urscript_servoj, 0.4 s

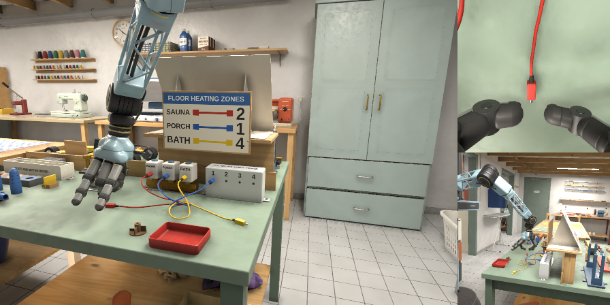R joints 12 78 50 93 -64 44 -147, 665 303 50, -12 16 -98, -87 -50 3, 22, tips 0 -24 158, 30 123 159, 0 21 160, -30 123 159. Torso joints 697. Camera 189 -426 334, 82 54 -20, 55 -84 1
servoj([0.2072, 1.3656, 0.8651, 1.6284, -1.1119, 0.7681, -2.5590])
rq_move(219)
set_thumb([0.000, -0.024, 0.158])
set_index([0.030, 0.123, 0.159])
set_middle([0.000, 0.021, 0.160])
set_ring([-0.030, 0.123, 0.159])
set_torso([0.697])

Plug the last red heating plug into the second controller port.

servoj([0.1878, 1.4192, 0.8333, 1.5859, -1.1328, 0.7435, -2.5854])
rq_move(220)
set_thumb([0.000, -0.023, 0.158])
set_index([0.030, 0.125, 0.157])
set_ring([-0.030, 0.125, 0.157])
